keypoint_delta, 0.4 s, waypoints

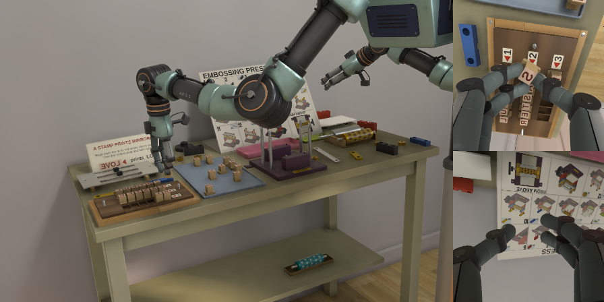R 339 274 1573, -57 58 59, -73 -1 -69, 29, tips 0 -24 146, 12 22 147, -12 22 147. L -189 391 1142, -1 100 5, 48 5 -88, 5, tips 0 12 145, 12 -14 147, -12 -6 144. Base. Camera 479, -2 30 95, 100 7 0

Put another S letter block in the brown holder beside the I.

R500500500503500503496500497t500500500i500500500m500500500 L468513431496501513488500494t500494498i500509496m500500500 B500500500
